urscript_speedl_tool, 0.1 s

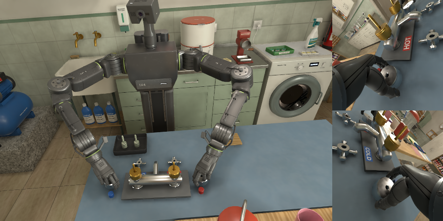R -269 712 531, 0 100 0, 72 0 -69, 68, tips 13 -1 104, 19 79 105, 5 80 105, -8 34 55, -18 33 50. L 107 713 535, 0 100 0, 70 0 72, 63, tips 13 -2 105, 20 -77 105, 5 -78 105, -8 -34 55, -18 -33 50. Base. Camera 735, -3 57 82, 100 6 0

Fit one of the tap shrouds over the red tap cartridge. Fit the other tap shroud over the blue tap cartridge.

speedl(in_tool([0.000, 0.000, 0.006, 0.00, 0.00, 0.00]), a=5) # right
rq_move(47) # right
set_thumb([-0.006, 0.028, -0.006]) # right
set_index([0.000, -0.026, 0.000]) # right
set_middle([0.001, -0.028, 0.001]) # right
set_ring([0.000, 0.000, 0.000]) # right
set_little([0.000, 0.000, 0.000]) # right
speedl(in_tool([0.000, 0.000, 0.000, 0.00, 0.00, 0.00]), a=5) # left
rq_move(59) # left
set_thumb([0.000, -0.026, 0.000]) # left
set_index([0.000, 0.025, 0.000]) # left
set_middle([0.000, 0.021, -0.005]) # left
set_ring([0.000, 0.000, 0.000]) # left
set_little([0.000, 0.000, 0.000]) # left
set_base([0.000, 0.000, 0.00])
